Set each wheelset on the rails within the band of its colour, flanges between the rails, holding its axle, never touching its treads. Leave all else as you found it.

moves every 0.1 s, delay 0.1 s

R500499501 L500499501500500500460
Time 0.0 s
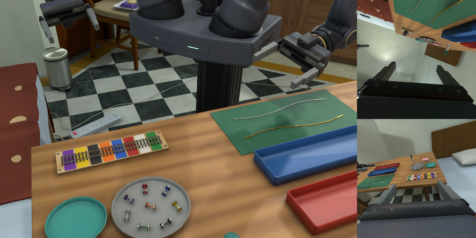C536 R433586458546528416411513456110e415496535 L556594425419519444559516420110e606505452

L498499499499501499460
L496499497497503496460
L492499493494506493460
L489498489492509491460
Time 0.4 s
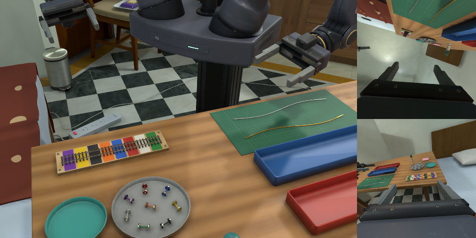C536 R433586458546529416411513456110e415496535 L554594423418521447556510418080e604504451

L486498486490511490460
L485499486490511489465
L485499486490511488500
L485498486489512487500
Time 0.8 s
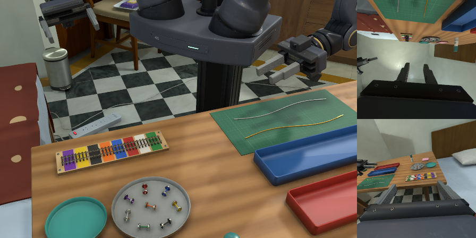C536 R433586458546529416411513456110e415496535 L548594417414528457542490410031e599500451

L485498485489512487500
L485499485489512488500
L485500485489512488500
L484500485489512488500
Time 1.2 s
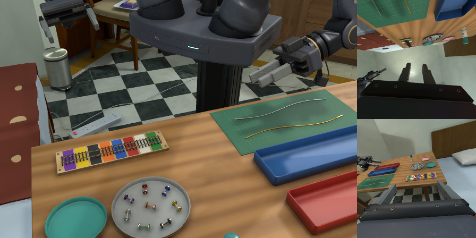C536 R433586458546529416411513456110e415496535 L541594410413537467522470407031e594496451

L484499484489511488500
L484499485490511488500
L485500485489512487500
L485500485489512487500
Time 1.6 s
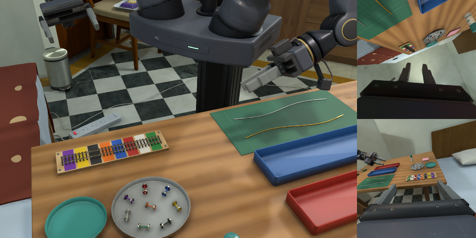C536 R433586458546529416411513456110e415496535 L535594403416548475500454411031e589494450

L485500485489511488500
L484500485490511488500
L485501485490512488500
L484501485489512488500
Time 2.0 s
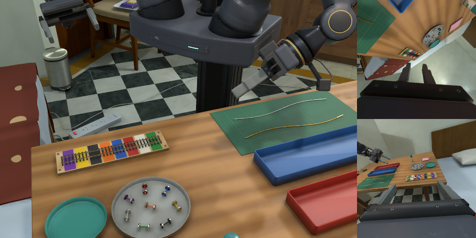C536 R433586458546529416411513456110e415496535 L529594397421558480479445419031e586493449

L485501485489511488500
L484500485489511488500
L484501485489512488500
L484502485489512488500
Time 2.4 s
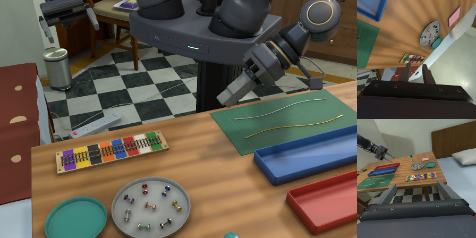C536 R433586458546528416411513456110e415496535 L522595390430569484454438436031e579493446

L484502485489512488500
L484501485490511488500
L485502485490511488500
L484502485489511487500
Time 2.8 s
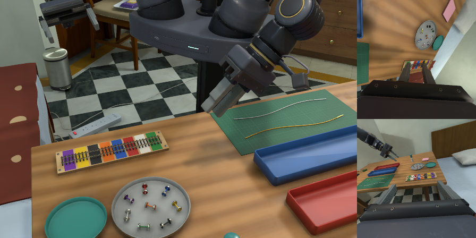C536 R433586458546529416411513456110e415496535 L516596384439577484437440452031e573493444

L484502485489512488500
L483502486489512488500
L484503485489511488500
L484503485489511488500
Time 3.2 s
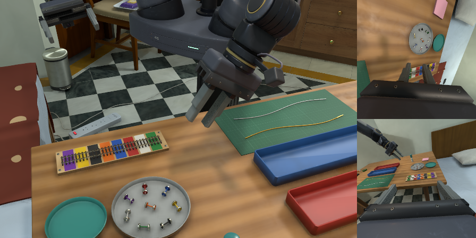C536 R433586458546529416411513456110e415496535 L508598377451585480418448476031e561494441

L485503485489511488500
L484503485489512487500
L484504486489512488500
L484504486489512488500
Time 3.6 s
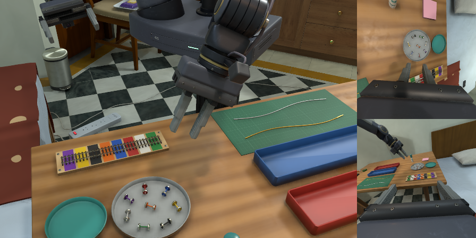C536 R433586458546528416411513456110e415496535 L501599370463589475408461497031e550496439

L483504485489512488500
L483503485489511488500
L484504485489511488500
L485505486489511488500
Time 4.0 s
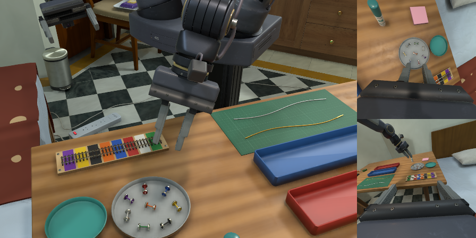C536 R433586458546528416411513456110e415496535 L494601364474590466404479518031e537499439

L485505487490511488500
L486504488491510490500
L489503490493508492500
L493502493495505494500
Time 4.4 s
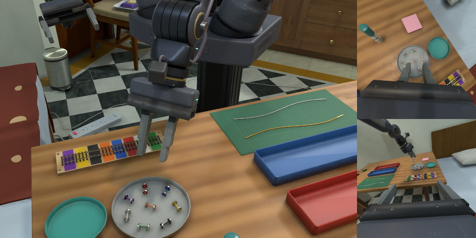C536 R433586458546528416411513456110e415496535 L489603359482589458406496533031e527503439

L497501497497503497500
L499499499498501499500
L501500501
hold
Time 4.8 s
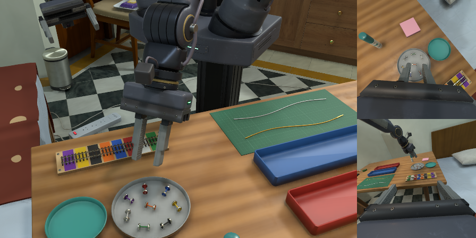C536 R433586458546528416411513456110e415496535 L487604358483588456407500536031e524504440

hold
hold
hold
L502498501
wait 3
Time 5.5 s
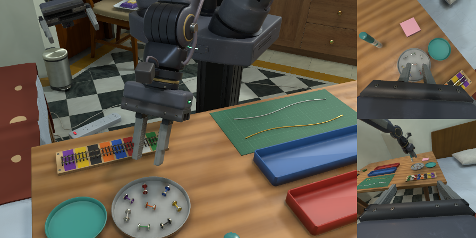C536 R433586458546528416411513456110e415496535 L488604358483588456407500536031e525504440

L500512498
L500525495500499500500
L500540493500498500500
L500544492
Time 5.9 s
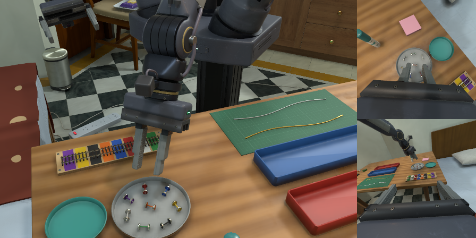C536 R433586458546528416411513456110e415496535 L488610356484588456406500535031e523507438

L500538493500499500500
L501524495
L501511499
L501503500
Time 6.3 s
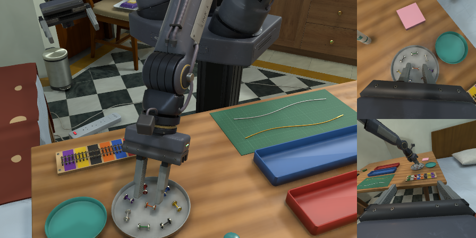C536 R433586458546528416411513456110e415496535 L488625354485588456406500533031e520518432

hold
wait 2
L500501501
L501504500500501500500
L501505500
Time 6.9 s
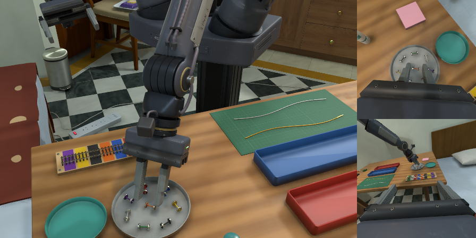C536 R433586458546528416411513456110e415496535 L487626354484588456406500534031e520519431

L501505500
L501505501
L501506501
L501505501
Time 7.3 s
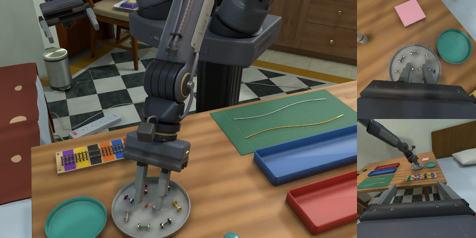C536 R433586458546528416411513456110e415496535 L488628354484588456406500534031e520521430

L501504501
L501503501
L500502501
hold
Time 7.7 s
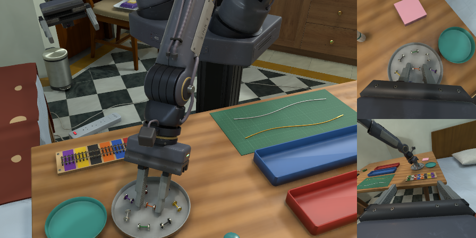C536 R433586458546528416411513456110e415496535 L488630354484588456406500534031e519522430

hold
L501499500500501501497
L501499500500501501496
L501499500500500500500
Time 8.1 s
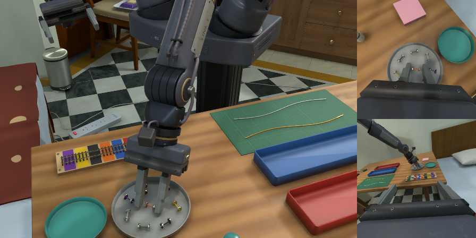C536 R433586458546528416411513456110e415496535 L488630354483588456406499535028e520522430

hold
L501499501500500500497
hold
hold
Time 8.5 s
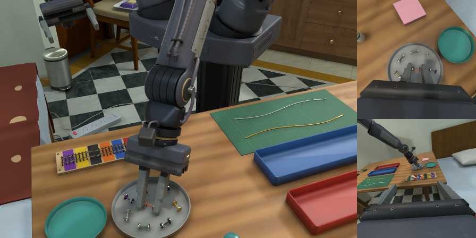C536 R433586458546528416411513456110e415496535 L488630354483588456406500535025e520522430

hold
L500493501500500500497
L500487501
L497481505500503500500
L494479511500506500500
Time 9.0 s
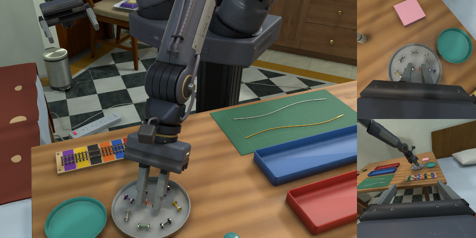C536 R433586458546528416411513456110e415496535 L487627354483588456406500535025e521519431

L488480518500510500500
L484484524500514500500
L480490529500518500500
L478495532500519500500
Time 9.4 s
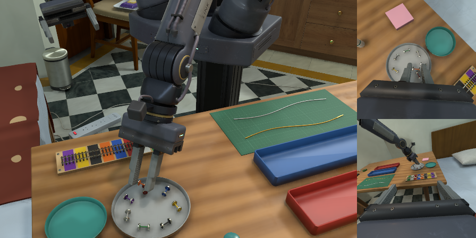C536 R433586458546528416411513456110e415496535 L483620360478588459412500547025e524513433

L477498534500520500500
L476499534500521500500
L477500533500521500500
L477501534500521500500
